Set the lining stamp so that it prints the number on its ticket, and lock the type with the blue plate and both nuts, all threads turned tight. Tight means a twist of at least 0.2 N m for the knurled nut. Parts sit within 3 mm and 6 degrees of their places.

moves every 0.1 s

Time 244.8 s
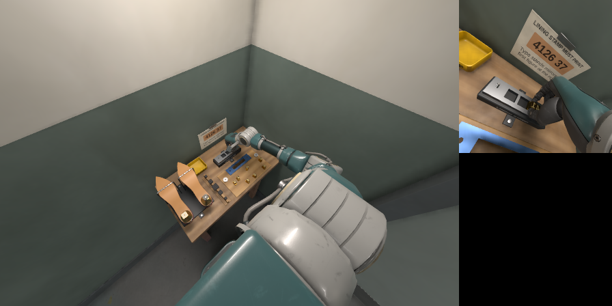C555 R500682381499600502435498576005t515533625i516561626m506545562r490543556l478542551e571610304 E458555

Rt500498499i500502499
Rt500498500i500502500
Rt500495500i499505500m500500502r500499502l500499501
Rm500497504r500497503l501498505
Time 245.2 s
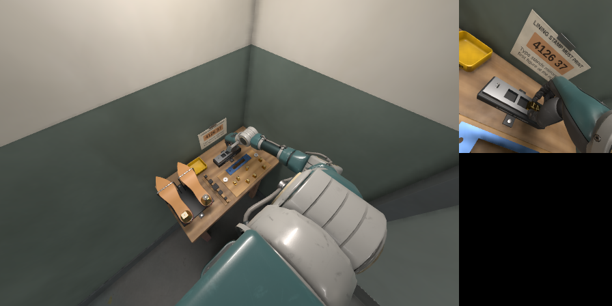C555 R500681381499600502435498576010t515530624i516564626m506545563r490541557l478542551e571610304 E458555

Rm500499505r500499506l500499504
Rm500498505r500500504l501498504
Rm500500507r500500503l501499504
Rr500500502l501499504
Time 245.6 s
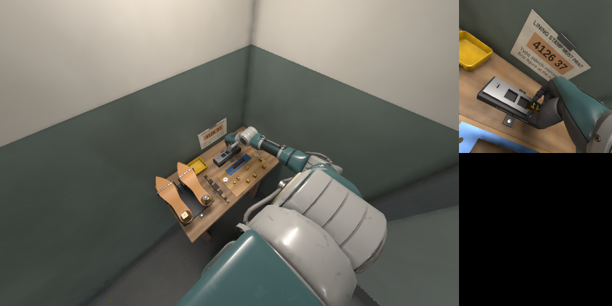C555 R500681381499600502435498576013t515527624i515567626m507542570r490540562l479539557e571610304 E458555

R500498498m500501504r500500502l500500502
R500494498499500499500r500500502l500500501
R502489498498500499500r500500502l500500501
R506484497
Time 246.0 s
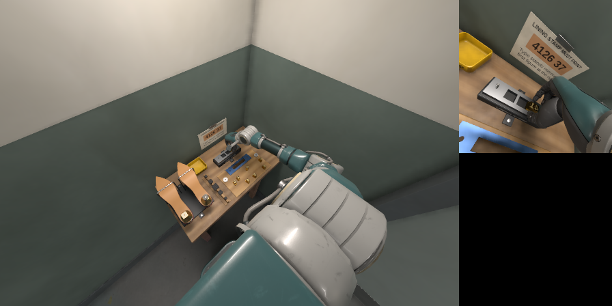C555 R501679381500600500435500576013t515527624i515567626m507543574r490540565l479539559e572609305 E458555

R515484494500501500500
R530489490500503500500
R542495485500503500500
R549498483500503500500
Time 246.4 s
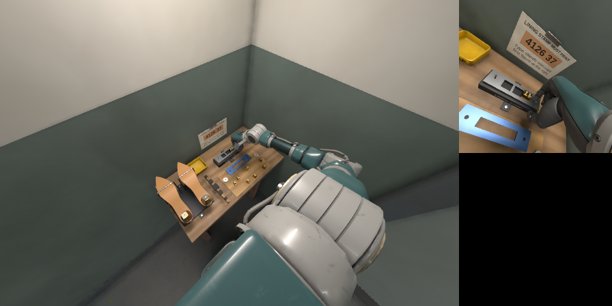C555 R512675378500600500437500578013t515527624i515567626m507543574r490540566l479539560e582602302 E458555

R552499483500504500500
R552500483500504500500
R550500483500504500500e527475481
R545501485e521479483
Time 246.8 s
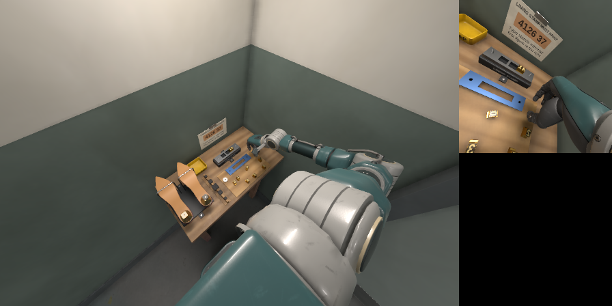C555 R533675372499600500442499581013t515527624i515567626m507543574r490540566l479539560e595591294 E458555

R536504487500502500500e514484488
R522510492500502499500e506492496
R510514496e499501501
R502513499e496505503
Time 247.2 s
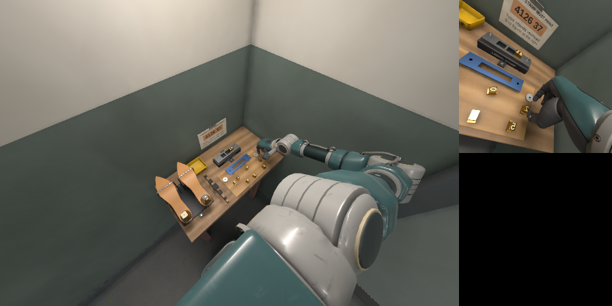C555 R544679368500600500444500583013t515527624i515567626m507543574r490540566l479539560e598588291 E458555

R499509499
hold
R499501498500500500500
hold
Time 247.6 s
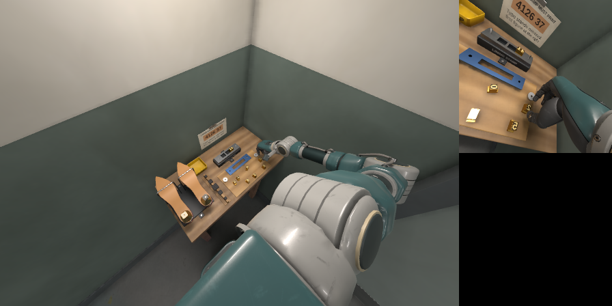C555 R544681368500600500444500583013t515527624i515567626m507543574r490540566l479539560e597590290 E458555

hold
R499499499
R499500500500499500500
R499503500500498500500
R500506500
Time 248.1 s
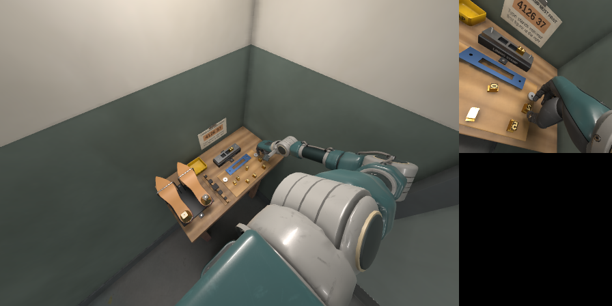C555 R544682369500600500442500582013t515527624i515567626m507543574r490540566l479539560e597589292 E458555

R499510499
R499511498
R499510498
R499506499t500503500i500495499
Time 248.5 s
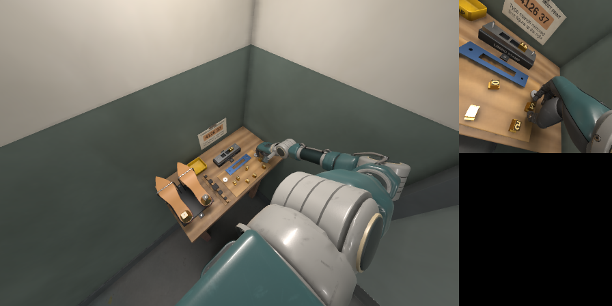C555 R544687369500600500442500582013t515527624i515567626m507543574r490540566l479539560e595591293 E458555

Rt500505500i501493499
R499500499i501494500
Rt500504500i500496500
Rt500504500i500495500
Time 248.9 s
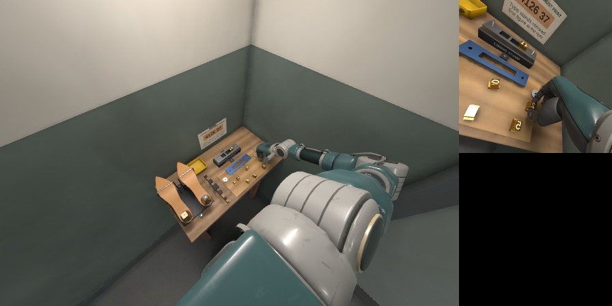C555 R544687369500600500442500582005t515532625i515561626m507543574r490540566l479539560e595592293 E458555

Rt500501500i500498500
Rt500504498i501495498l500500499
Rt501509497i502491497m500500497r500500498l500500498
R499498498t501512496i502489496r500500497l501500497
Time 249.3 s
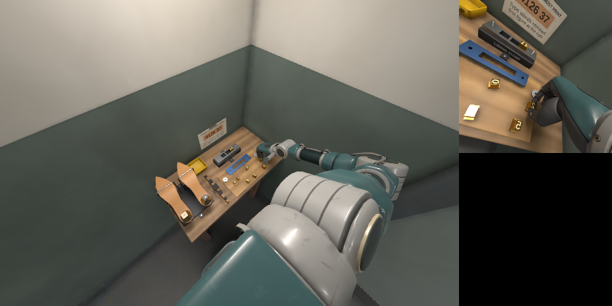C555 R544687369500600500442500582004t515532624i516559625m507544572r490540564l479539558e595592293 E458555

R499494498t501511497m500500497r500500497
R498489498m500500497r500500497l501501497
R497481499m500500497r500500497
R493475500500499500500t501511497m500500497r500500497l500500498
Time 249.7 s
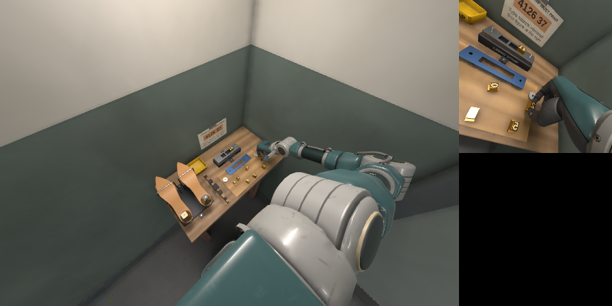C555 R544682369500600500442500582004t515533624i516559625m507544568r490540561l479540555e596590292 E458555

R482472502m500500497r500500497l500500498
R470474505500498500500
R458482509500497500500m500500497r500501498l500501498
R450490511500497500500
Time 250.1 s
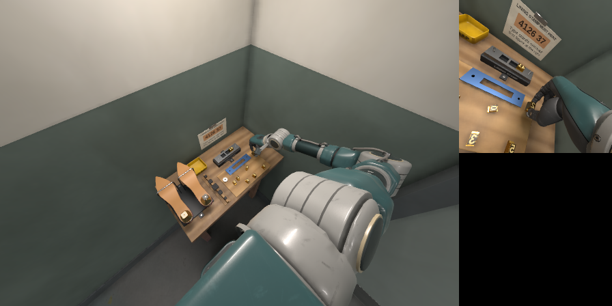C555 R530673372500600500440500580004t515533624i516559625m507544565r491540558l479540552e595590295 E458555

R446496512500497500500
R446498511500497500500m500501498r499501499l500501499
R447499511500497500500
R449499510500497500500
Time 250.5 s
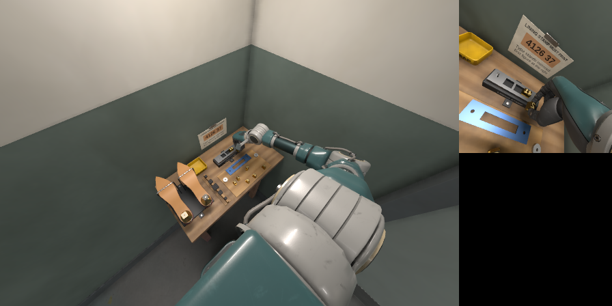C555 R508673377500600499436501577004t515533624i516559625m507545563r490541557l478541551e583601302 E458555

R458499508500497500500r500502499
R469499506
R484499502
R494500500
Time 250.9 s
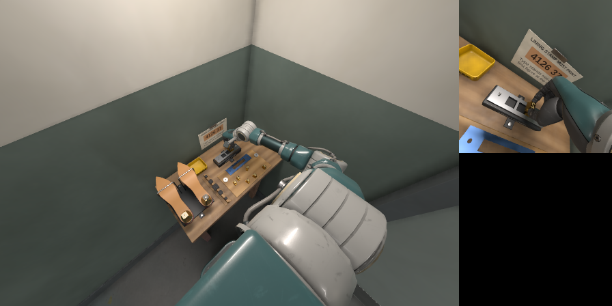C555 R498673379500600499435501576004t515533624i516559625m507545563r490543556l478541551e573607306 E458555

hold
R500501498
hold
hold
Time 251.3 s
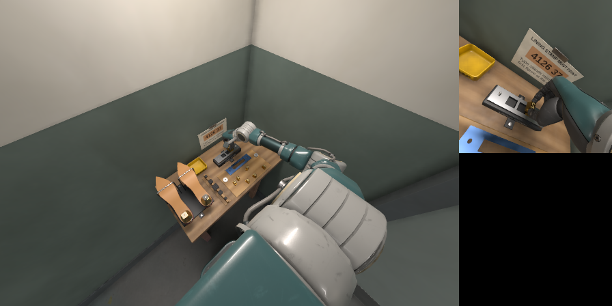C555 R497673379500600499435501576004t515533624i516559625m507545563r490543556l478541551e573607306 E458555

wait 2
R501500499502500501500
R501501498502501502500
R501503498
R500504498
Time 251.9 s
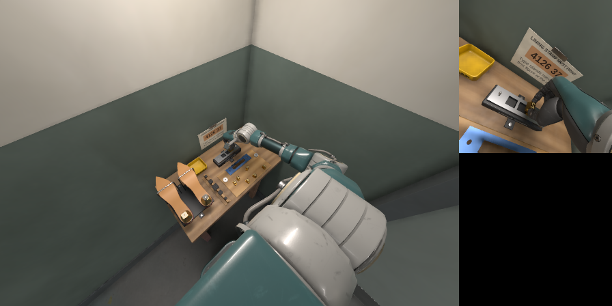C555 R498674379498600501435498576004t515533624i516559625m507545563r490543556l478541551e573608305 E458555

R500505499501500500500
R500505499
R500505499
R500504498
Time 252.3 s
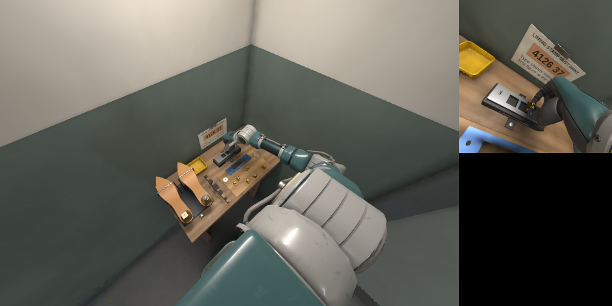C555 R498677379498600502435498576004t515533624i516559625m507545563r490543556l478541551e572609305 E458555

R500504498
R500505499
R500505499
R500505499
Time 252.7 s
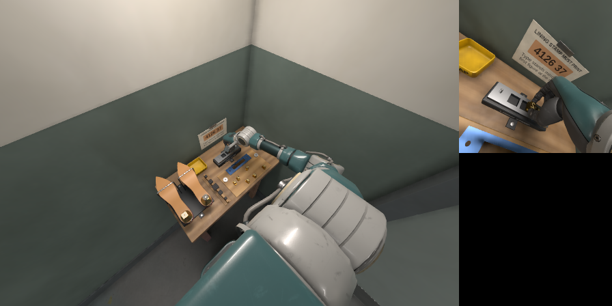C555 R498679379498600502435498576004t515533624i516559625m507545563r490543556l478541551e572610304 E458555

R500505499
R500504499
R500502499
R500501499
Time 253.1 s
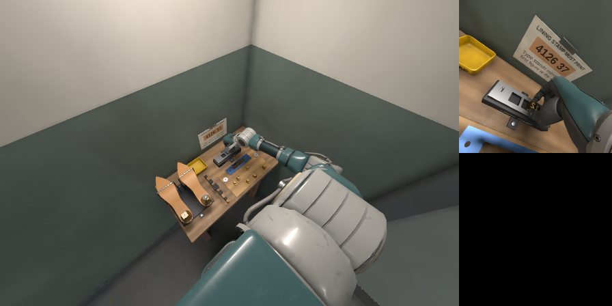C555 R498681379498600502435498576004t515533624i516559625m507545563r490543556l478541551e571611304 E458555

R500501499
hold
hold
hold
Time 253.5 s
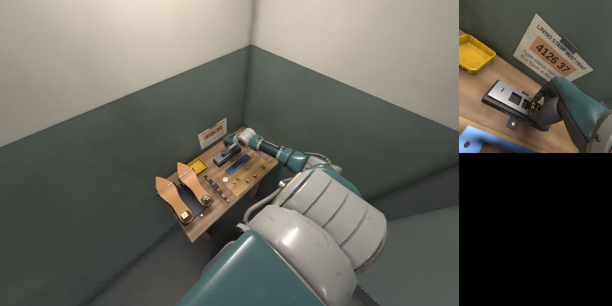C555 R498682380498600502435498576004t515533624i516559625m507545563r490543556l478541551e571611304 E458555

Rt502510497i501491497
Rt501504499i500496499
Rt500499500i500501500
hold
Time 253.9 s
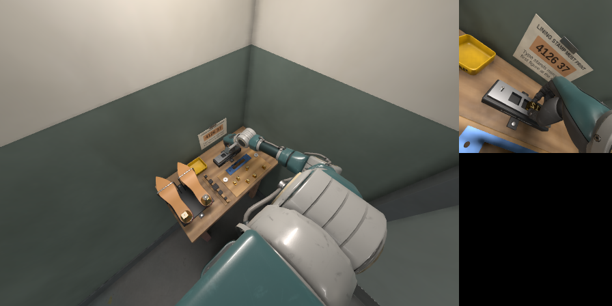C555 R498682380498600502435498576005t515532624i516560626m507545563r490543556l478541551e571611304 E458555

Rt500498500i500501500
Rt500498500i500502500
Rt500496500i500504500
Rt500496500i500505500m500499505r500498504l500500503
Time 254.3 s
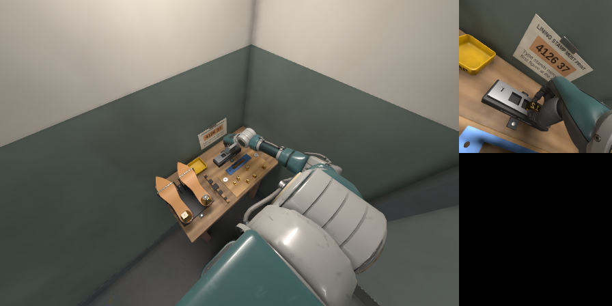C555 R498682380498600502435498576009t515529624i516563625m507545563r490543556l478541551e571611304 E458555

Ri499504500m500499504r500499504l500499503
Rm500500506r500499507l501498506
Rm499500504r500499505
R500496498499500499500m499501504r500499505l500500503
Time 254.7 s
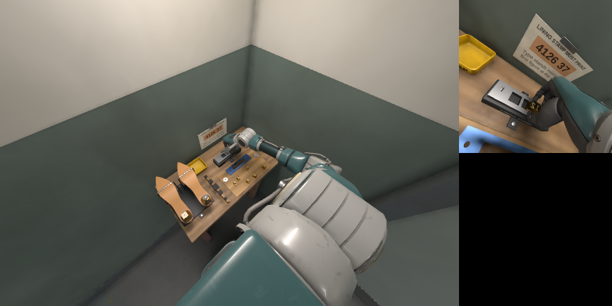C555 R498682380498600502435498576014t515527624i515567626m507544569r490541563l479539557e571611304 E458555

R500492498m500500502r500500502l500500502
R501487496499500499500m500500502r500500502
R504484491499499499500m500500502
R509485481m500500502
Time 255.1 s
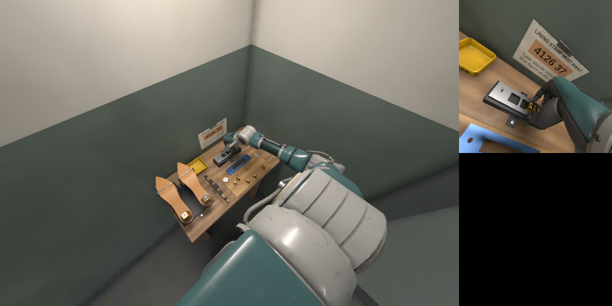C555 R499677378500600500435500576014t515526624i515567626m506544572r490540566l479539559e573608305 E458555

R516491469500497500500m500500502
R521497459500496500500
R524499455500496500500m500500501
R524500453500496500500
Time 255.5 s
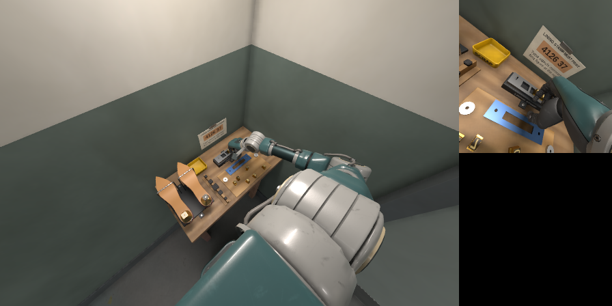C555 R507675364500600500432500573014t515526624i515567626m506544574r490540566l479539559e586602297 E458555

R524500452500496500500
R525500452499496500500
R525500453499496500500
R522502458500496500500
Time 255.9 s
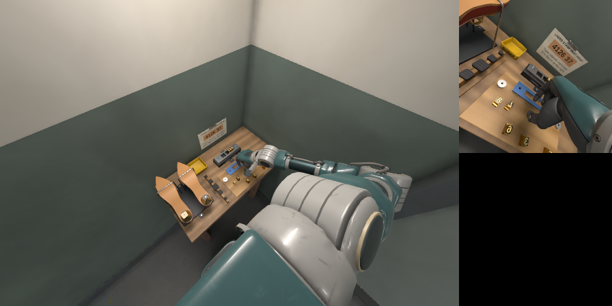C555 R517675345500600500428500569014t515526624i515567626m506544574r490540566l479539559e597594285 E458555

R518504465500496500500
R512508476
R505513488
R501514496
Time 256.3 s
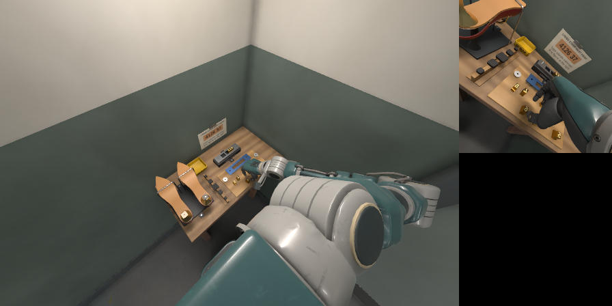C555 R523678335499600500425499567014t515526624i515567626m506544574r490540566l479539559e601591278 E458555

R499511499
R500506499
hold
R499500500
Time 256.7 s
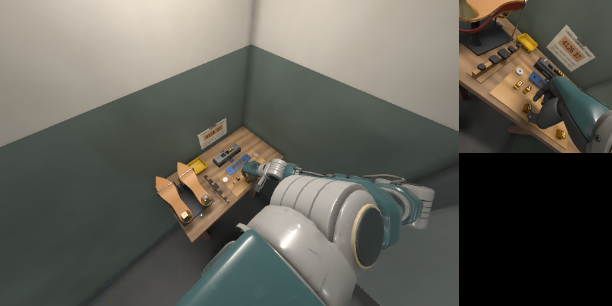C555 R523681334499600500425500567014t515526624i515567626m506544574r490540566l479539559e600593277 E458555

hold
hold
R499500499500499499500
R499500500500498499500
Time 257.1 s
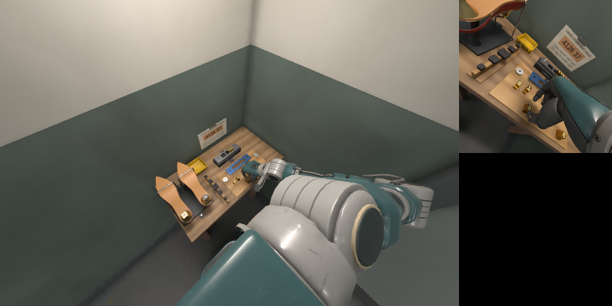C555 R523681334500600500425500566014t515526624i515567626m506544574r490540566l479539559e600593278 E458555

R499502501500497500500
R499506501500496500500
R499510501
R499511500
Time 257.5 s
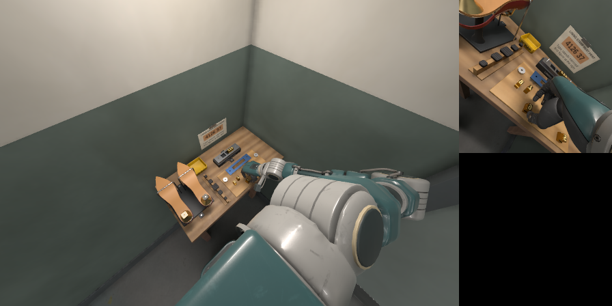C555 R523684335500600500422500563014t515526624i515567626m506544574r490540566l479539559e600592282 E458555

R499510499
R499508499i500498500
Rt500504500i500494500
hold
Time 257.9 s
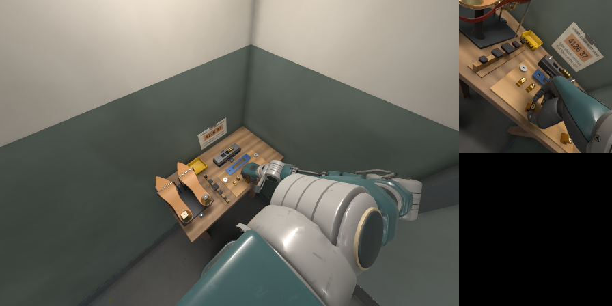C555 R523687335500600500422500563012t515527624i515565626m506544574r490540566l479539559e599594282 E458555

R500500499t500504500i501494500
Rt500504500i501494500
Ri501494500
Rt500501500i500497499
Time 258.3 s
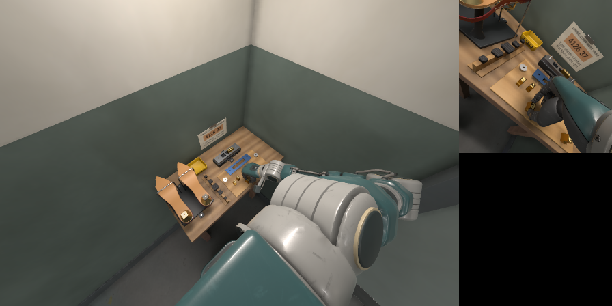C555 R523687335500600500422500563006t515531624i516559626m506544574r490540566l479539559e599594282 E458555

Rt501505498i501494497m500500499r500500499
Rt501510497i502490496m500500497r500500497l500500497
Rt501511496i502489496l501500497
Rt501511497m500500497r500500497
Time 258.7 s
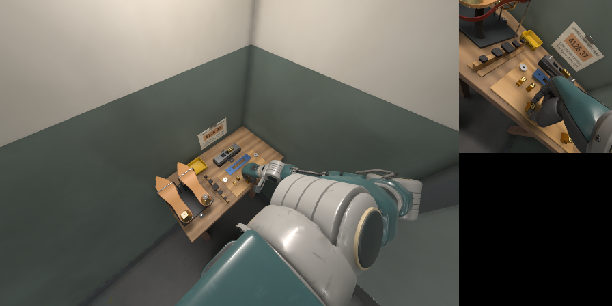C555 R523687335500600500422500563004t515531624i516558625m506544572r490540564l479539557e599594282 E458555

R499496499m500500497r500500497l501501498
R499491499m500500497r500500497l500500498
R498483500m500500497r500500497l500500498
R496476502m500500497r500500497l500500498
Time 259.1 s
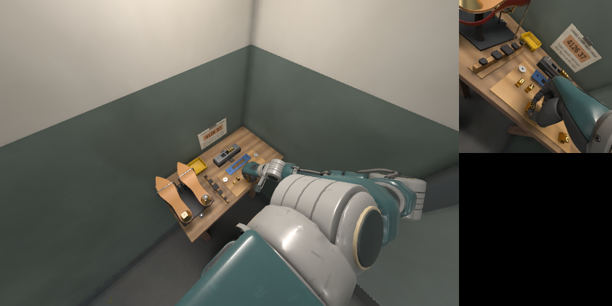C555 R523684335500600500422500563004t515532624i516558625m507544568r490540560l479540554e600592282 E458555

R490472511500501500500
R483473523500503500500m500500497r500501498l500501498
R476481535500504500500
R471490542500505500500
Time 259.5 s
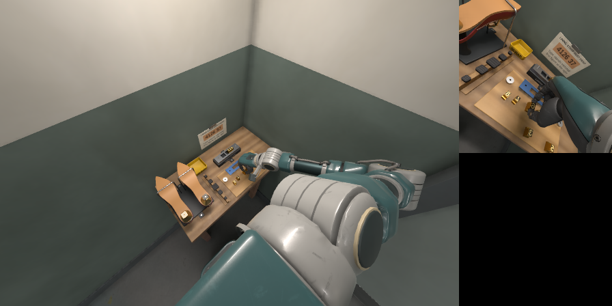C555 R517674344500600500425500566004t515532624i516558625m507544564r491541558l479541552e598591288 E458555

R468496546500506500500m500501498r499501499l500501499e472524529
R468498546500506500500e467527527
R468499545500505500500
R469499545501505500500r500501499
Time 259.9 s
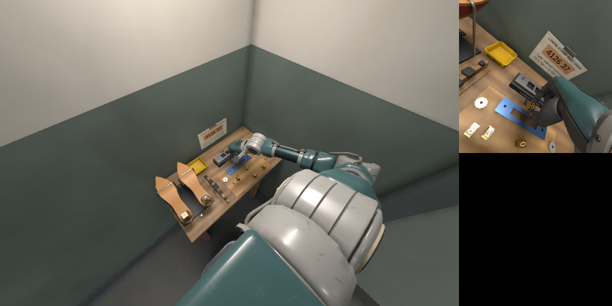C555 R504673363500600499430501571005t515532624i516558625m507545563r490542557l478542551e585601300 E458555

R473499539501505500500
R479498531501504500500
R487498518
R494499507501501501500
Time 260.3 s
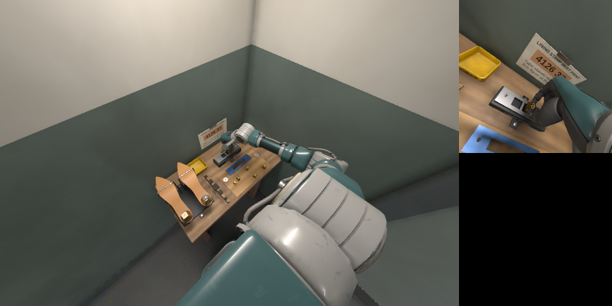C555 R495673376501600499434501575005t515532624i516558625m507545563r490542556l478542551e573607306 E458555

R499501501
R500501499
hold
hold
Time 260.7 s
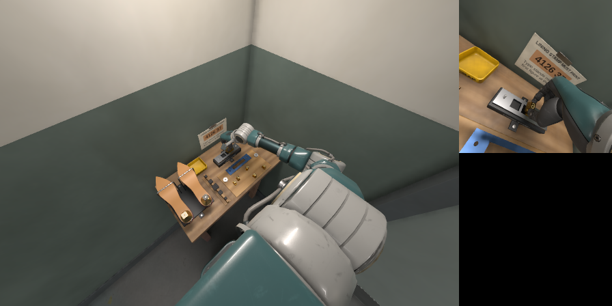C555 R495674377500600500434500575005t515532624i516558625m507545563r490542556l478542551e572608306 E458555

hold
R500500498501501500500
R501501498501502501500
R501503498501502501500
R501503499
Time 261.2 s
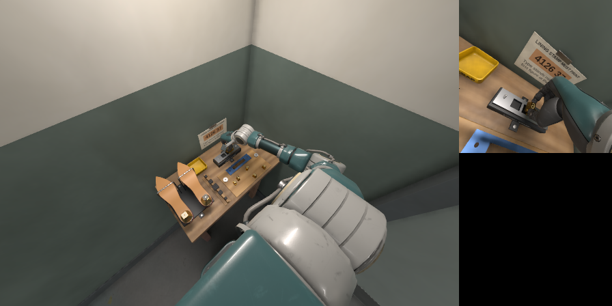C555 R495674377499600501435499576005t515532624i516558625m507545563r490542556l478542551e572608305 E458555

R500504499
R500505499
R500505499
R500505499
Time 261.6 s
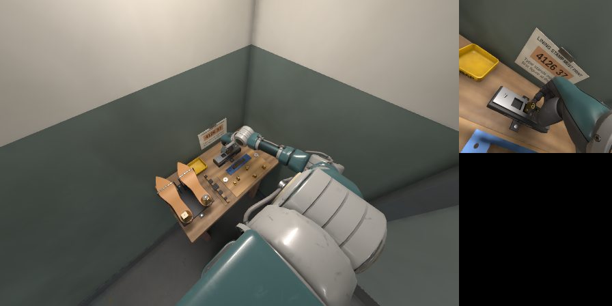C555 R495677377499600501436499576005t515532624i516558625m507545563r490542556l478542551e572609305 E458555

R499504499
R499505498
R500505498
R501505498
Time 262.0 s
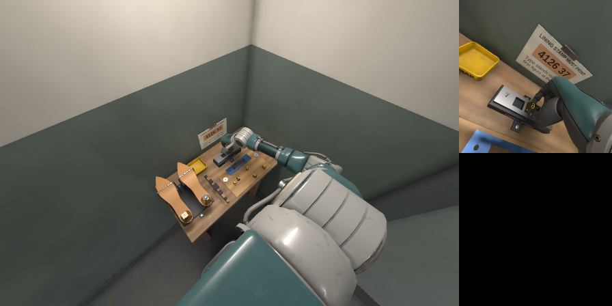C555 R495679377499600501436498576005t515532624i516558625m507545563r490542556l478542551e571610304 E458555

R501505499
R500504499
R500503499
R500502499
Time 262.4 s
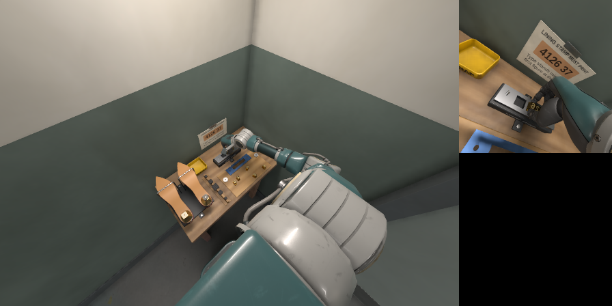C555 R495681377499600501436498576005t515532624i516558625m507545563r490542556l478542551e570611304 E458555

hold
R500500498t502511497i501490497
hold
hold
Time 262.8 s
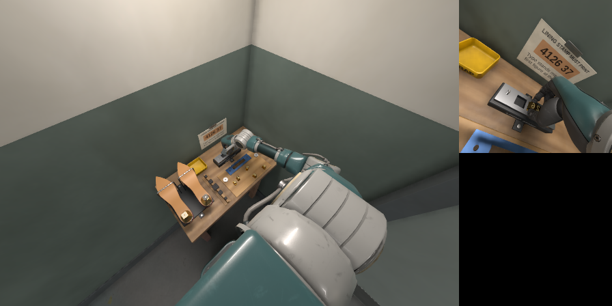C555 R495682377499600501436498576005t516532624i516558625m507545563r490542556l478542551e570611304 E458555

hold
Rt501505499i501495499
Rt499500500i501500500
Rt500499500i500501500
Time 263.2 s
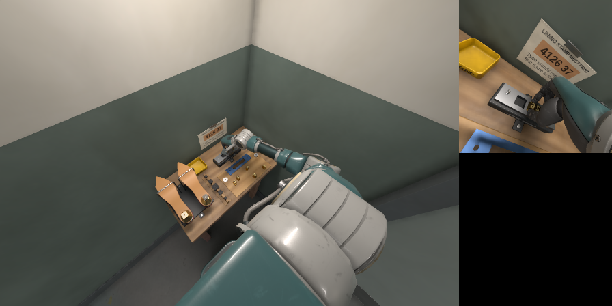C555 R495682377499600501436498576006t516531624i516559626m507545562r490542556l478542551e570611304 E458555

Rt500498500i500502500
Rt500498500i499502500
Rt500497500i499503500
Rt500496500i499508499m500500502r500498503l500499501
Rt500496500i499509499m500499507r500498506l501498505
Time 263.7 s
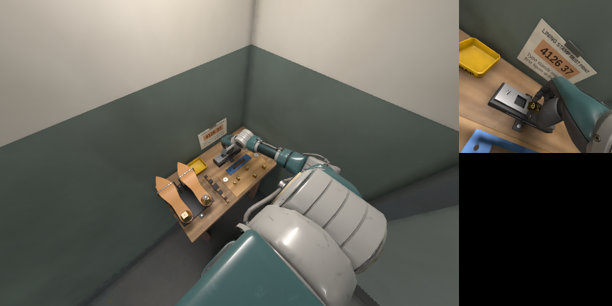C555 R495682377499600501436498576013t516527624i515565625m507545564r490541558l478541552e570611304 E458555

Rt499496501i499505500m500499505r500498506l500499504
Rt500499500i500500501m500499507r500500503l500499503
R499496499t500502500m500500505r500500502l500500502
R499492499499500499500m499500505r500500502
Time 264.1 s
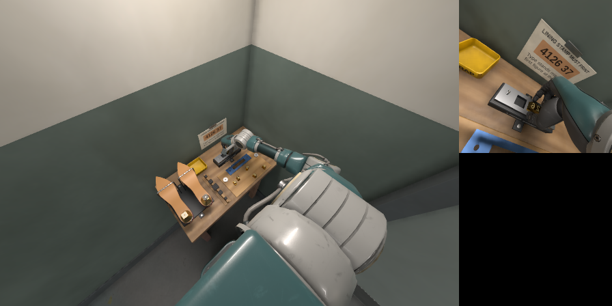C555 R495681377499600501436499576015t515526624i515567626m507544572r490540563l478540556e570611304 E458555

R502487497r500500502l501500502
R505484494499499499500r500500502
R514486486500498500500r500500502l500500502
R524491477500497500500
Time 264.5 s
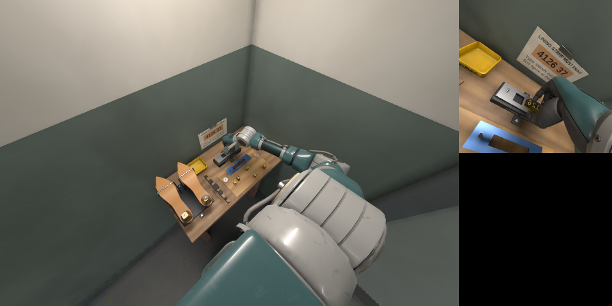C555 R499676374500600500434500575013t515527624i515567626m506543574r490540566l478540559e575607304 E458555

R532496468500496500500
R535498464500495500500
R537499463500495500500l501499501
R537499463500495500500
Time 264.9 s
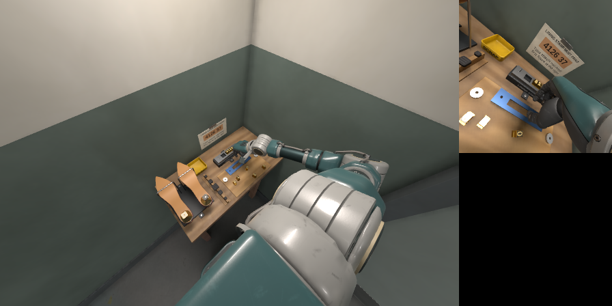C555 R514675360500600501429500571013t515527624i515567626m506543574r490540566l479539560e590596298 E458555

R537500463499495500500
R537501463499494500500
R534502467500495500500
R529504471500496500500
